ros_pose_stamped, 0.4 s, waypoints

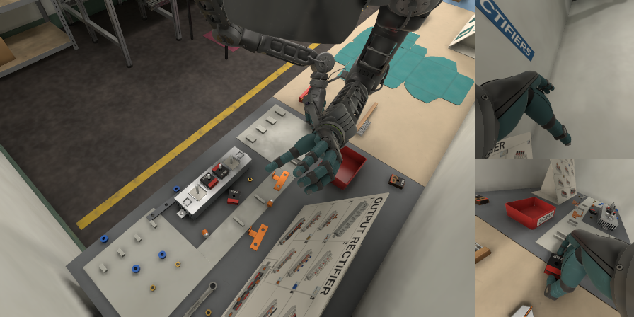R -65 176 -1, 7 29 -95, 98 -20 1, 33, tips 16 14 109, 16 79 109, 6 43 74, -10 40 66. L 460 93 394, 77 -62 -15, -50 -44 -75, 96, tips 15 12 123, 21 -106 124, 4 -106 125, -13 -107 122. Base. Camera 745 87 805, -56 -16 -81, -30 95 3
right_pose: {position: {x: -0.0654, y: 0.1759, z: -0.0013}, orientation: {x: -0.764, y: -0.627, z: -0.119, w: 0.094}}
right_gripper: {position: 0.0326}
right_thumb: {thumb_x: 0.0157, thumb_y: 0.0136, thumb_z: 0.1095}
right_index: {index_x: 0.0155, index_y: 0.0791, index_z: 0.1095}
right_middle: {middle_x: 0.0062, middle_y: 0.0434, middle_z: 0.0740}
right_ring: {ring_x: -0.0102, ring_y: 0.0401, ring_z: 0.0659}
left_pose: {position: {x: 0.4600, y: 0.0926, z: 0.3945}, orientation: {x: -0.548, y: 0.525, z: -0.648, w: 0.060}}
left_gripper: {position: 0.0960}
left_thumb: {thumb_x: 0.0150, thumb_y: 0.0120, thumb_z: 0.1231}
left_index: {index_x: 0.0211, index_y: -0.1057, index_z: 0.1242}
left_middle: {middle_x: 0.0040, middle_y: -0.1062, middle_z: 0.1253}
left_ring: {ring_x: -0.0126, ring_y: -0.1069, ring_z: 0.1215}
base: {forward: 0.0000, left: 0.0000, turn_left: 0.000}

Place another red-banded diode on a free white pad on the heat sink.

right_pose: {position: {x: -0.0658, y: 0.1758, z: -0.0032}, orientation: {x: -0.764, y: -0.627, z: -0.118, w: 0.095}}
right_gripper: {position: 0.0209}
right_thumb: {thumb_x: 0.0163, thumb_y: 0.0208, thumb_z: 0.1060}
right_index: {index_x: 0.0163, index_y: 0.0725, index_z: 0.1077}
right_middle: {middle_x: 0.0063, middle_y: 0.0434, middle_z: 0.0741}
right_ring: {ring_x: -0.0103, ring_y: 0.0401, ring_z: 0.0660}
left_pose: {position: {x: 0.4599, y: 0.0926, z: 0.3946}, orientation: {x: -0.548, y: 0.525, z: -0.648, w: 0.060}}
